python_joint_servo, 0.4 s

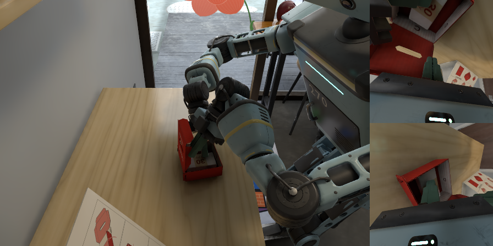R joints 87 43 -76 107 91 -49 54, 469 -50 36, 2 72 -69, 2 69 72, 0. L joints 98 9 -77 104 35 -112 97, 527 13 121, 57 18 -80, -32 95 -1, 1. Torso joints 395. Base. Camera 650 540 703, -15 -74 -65, -98 20 -1
right.servo_j([1.515, 0.747, -1.327, 1.873, 1.596, -0.858, 0.946])
right.gripper.move(0.000)
left.servo_j([1.714, 0.158, -1.339, 1.814, 0.614, -1.952, 1.696])
left.gripper.move(0.001)
torso.move(0.395)
base.move(0.000, 0.000, 0.000)

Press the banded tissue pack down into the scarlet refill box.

right.servo_j([1.515, 0.743, -1.333, 1.867, 1.597, -0.868, 0.943])
left.servo_j([1.771, 0.119, -1.390, 1.744, 0.689, -1.972, 1.828])
left.gripper.move(0.016)
